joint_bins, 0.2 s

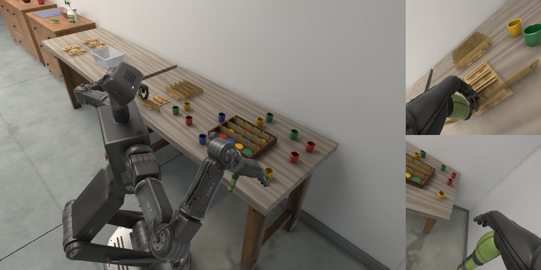R joints -11 86 56 115 91 -98 22, 347 -429 293, 0 0 -100, 100 0 0, 96, tips 15 -12 123, 21 106 124, 4 106 125, -13 107 122, -28 104 102. L joints 102 125 -103 91 93 -51 -16, 219 686 44, 0 -1 -100, -94 -34 0, 0, tips 15 -41 124, 23 -55 125, 6 -54 125, -10 -40 60, -21 -40 54. Torso joints 337. Base. Camera -30 -977 1012, 29 73 -62, 93 -38 0

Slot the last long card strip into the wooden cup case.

128 128 128 128 128 128 128 255 128 128 128 128 128 128 128 128 128 128 128 128 128 128 128 127 128 130 128 128 126 129 0 128 128 128 128 128 128 128 128 128 128 127 126 128 127 126 128 128 128 128
